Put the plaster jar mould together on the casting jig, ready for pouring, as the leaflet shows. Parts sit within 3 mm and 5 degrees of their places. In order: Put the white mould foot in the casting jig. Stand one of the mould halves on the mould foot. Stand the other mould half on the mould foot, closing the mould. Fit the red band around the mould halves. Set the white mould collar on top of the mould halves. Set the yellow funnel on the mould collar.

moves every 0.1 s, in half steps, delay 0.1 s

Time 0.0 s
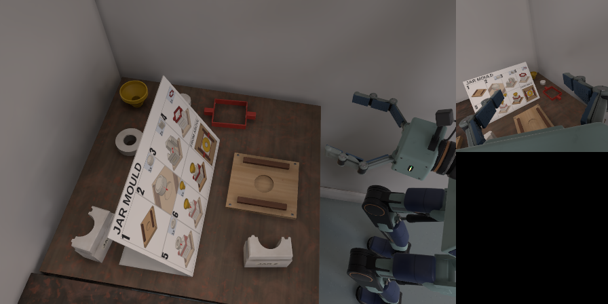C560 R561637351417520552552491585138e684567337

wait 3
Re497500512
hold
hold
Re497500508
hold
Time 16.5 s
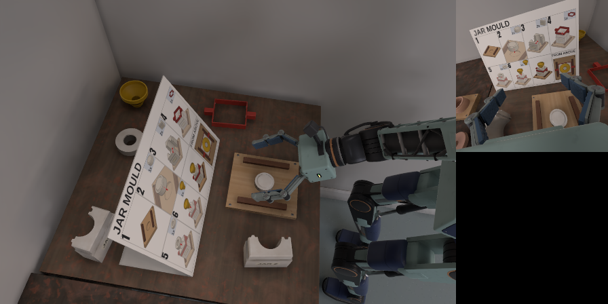C560 R521677343416554501501500600130e596565300

R489502474499464498500
R491500475501464497500
R495500474501462497500
R500502476499462498500
R502502475499464498500
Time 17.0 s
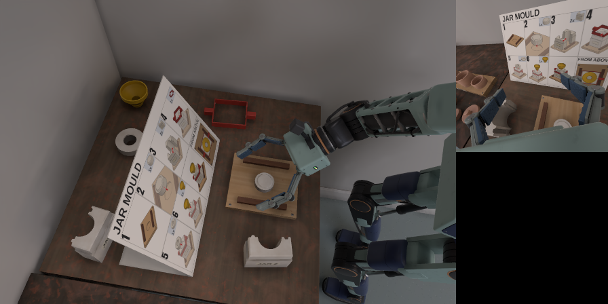C560 R518678335423556469462500593130e588567311

R504502474502464499500
R508504474502462499500
R509506476499462498500
R510506478499464498500
R514508476502464499500
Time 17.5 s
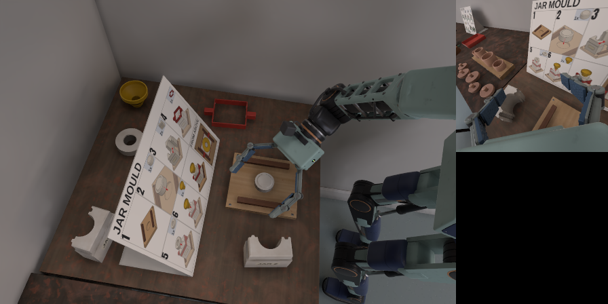C560 R520679329439557445433500574130e582571317

R514508476502464499500
R514508478500464500500
R515510480500462500500
R517510479502464499500
R518510477502464499500
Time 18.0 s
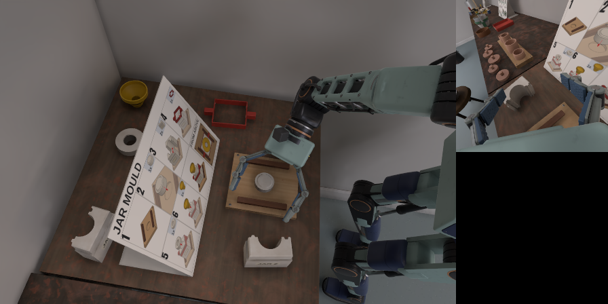C560 R524681323460558429413500549130e578576319

R517512475502462499500
R516514477502464499500e485532496
R515516476500464500500e484534494
R516520473500464500500e486532493
R514524472503466501500
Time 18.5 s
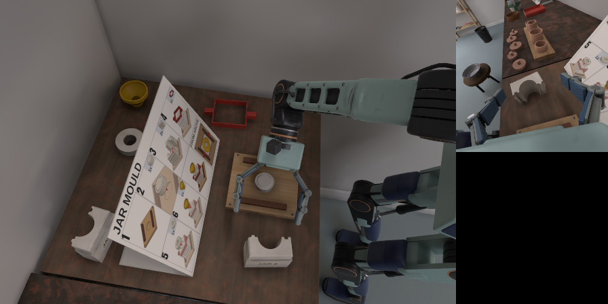C560 R529686316490560421401500512130e574586319

R511528471501478502500
R508528473500490500500
R502518486500496500500
R500504496
hold
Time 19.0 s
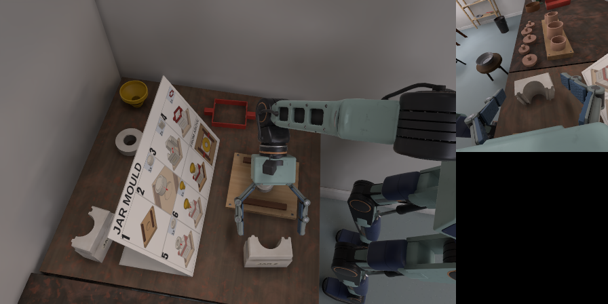C560 R532692310502560420400499497130e572590317

hold
R500514489
R500528480
R502536475501502497500
R503534477
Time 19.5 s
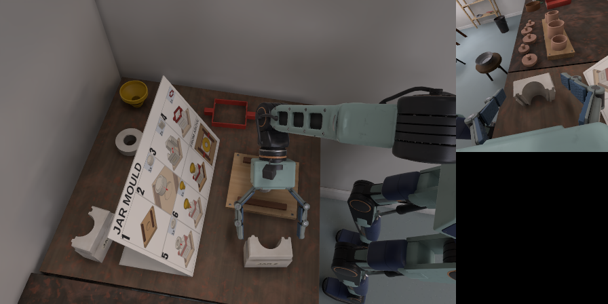C560 R532695308502560420400499497130e572592316

R503526481
R501520487
hold
hold
hold
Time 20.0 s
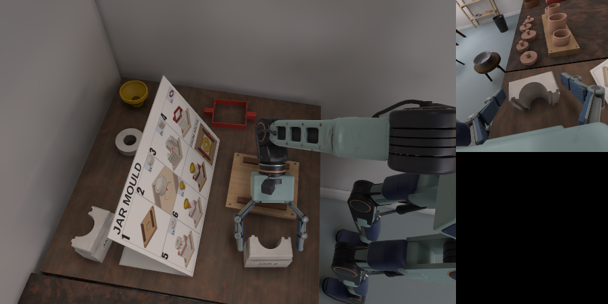C560 R532701304502561420400500498130e571595314

R500500500
R500500500500500500460
R500500500500500500460
R500500500500500500460
hold
hold
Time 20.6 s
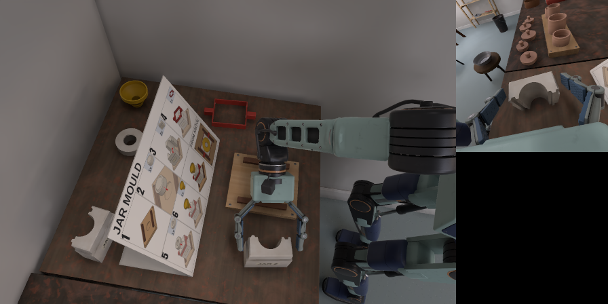C560 R532701304502561421400500498127e571595314

R500500500500500500460
R500500500500500500460
R500500500500500500490
R500498500500500500490
R500482504500500500490e504492494
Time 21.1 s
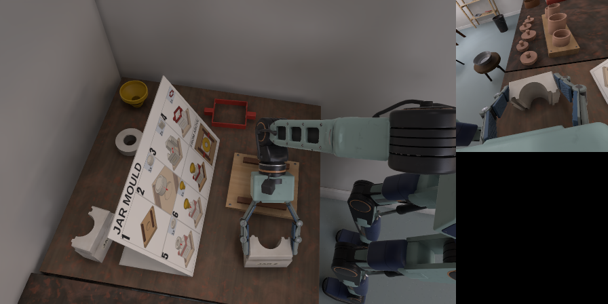C560 R532701304502561421400500498103e571595314

R498464510500502500500
R495454519500512500500
R495454533500522500500
R495462537498530501500
R495470537497534499500
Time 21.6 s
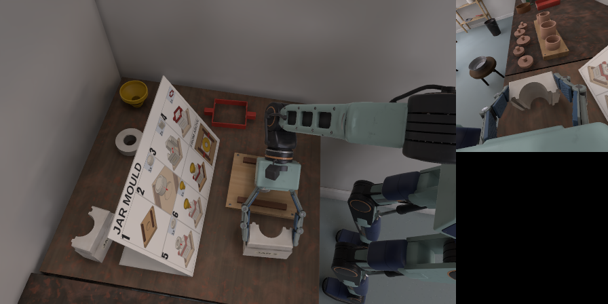C560 R531691310489561421401500514103e575586315

R493478538499534498500
R494482536499532498500e512478503
R496484535499534498500
R495486533499536498500
R493488534497536499500
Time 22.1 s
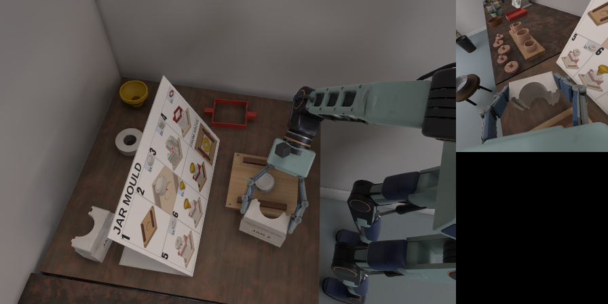C560 R529686320464560429411501546103e578578317

R495490533499534498500
R496490535499534498500
R497490532499534498500
R497494532497534499500
R497494532497536499500e511486491
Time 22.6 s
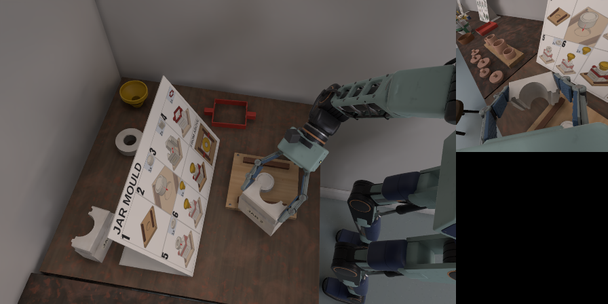C560 R528684328445560442429502571103e581573318

R498492534499536498500
R497494534500534500500
R498496534498534501500
R496496535497534499500
R496494535499536498500
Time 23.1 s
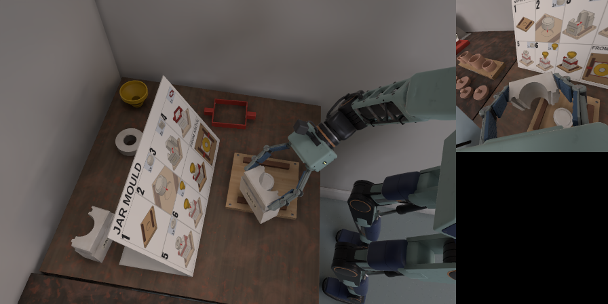C560 R526683337428560463457504590103e585569315

R497496534499534498500
R499498538498536501500
R497498538498536501500
R499502542499536498500
R497506543498534501500
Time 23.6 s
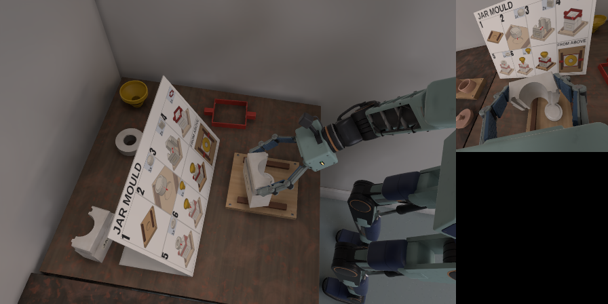C560 R525683349420560492494505600103e589566311

R497516543498532501500
R497526538500530500500
R498528525500518500500
R500526511500506500500
R502514505
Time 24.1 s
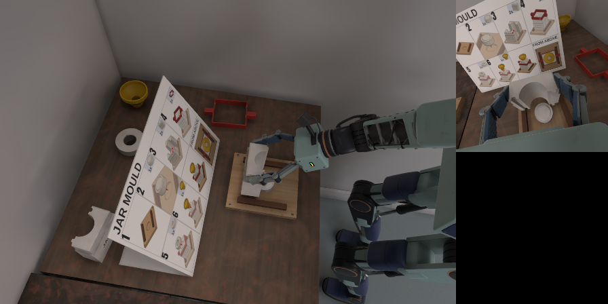C560 R524690357420560508515506599103e585573307

hold
R502498499
hold
hold
R503502501
R503506501501500502500
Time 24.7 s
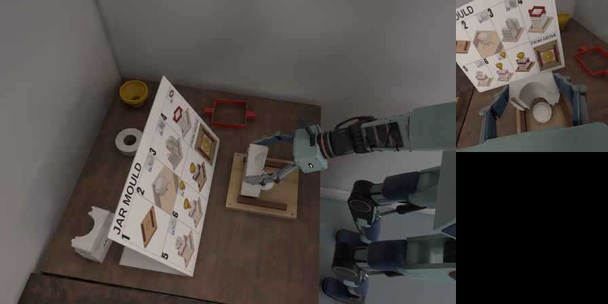C560 R524691357420560508515506599103e584574307

R501508502
R500508500
R501506502
R502506504
R502506504
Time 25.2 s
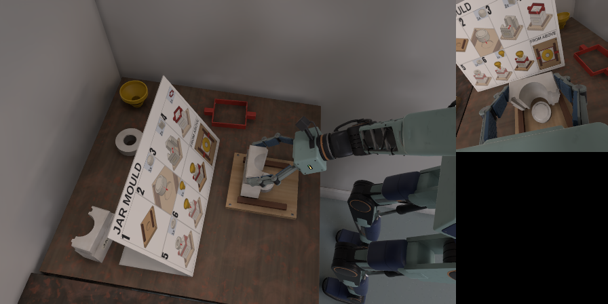C560 R525693358420559508515506599103e582577307

R502506499503500501500
R500506496504500500500
R501506493506500499500
R504504494506500499500
R508504492506500499500
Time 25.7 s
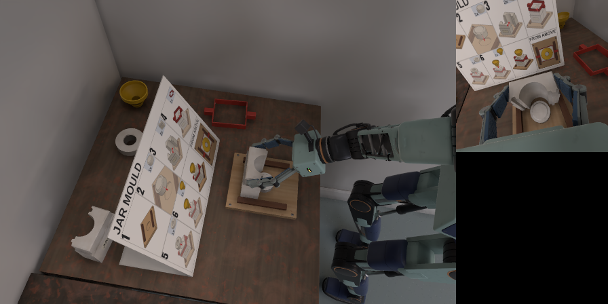C560 R525696357420559510515502599103e582580303

R507502497
R505500498
R506498499
R506498499
R506498499
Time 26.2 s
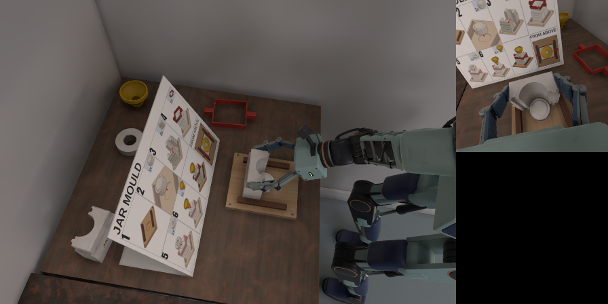C560 R526696356420559512515500599103e583581302

R508498499
R508500499
R506500499
hold
hold
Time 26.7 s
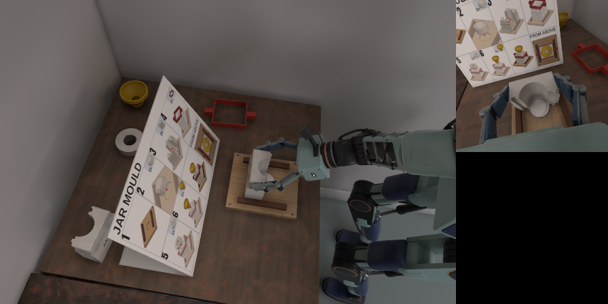C560 R527696356420559512515500599103e583581301

hold
R500502500499500498525
hold
hold
hold
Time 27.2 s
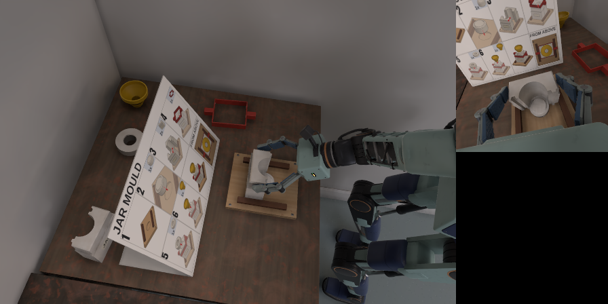C560 R528697356420559512514500599125e583581301

hold
hold
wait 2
R506478499
R511454500500502500500
R503434503498508496500
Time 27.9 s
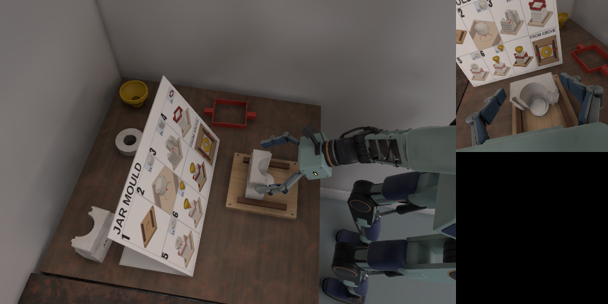C560 R529692356420559512515500599128e586575302

R490424507499512492500
R471416513497516488500
R455414518495518485500
R445412518496516480500
R446416517495512478500
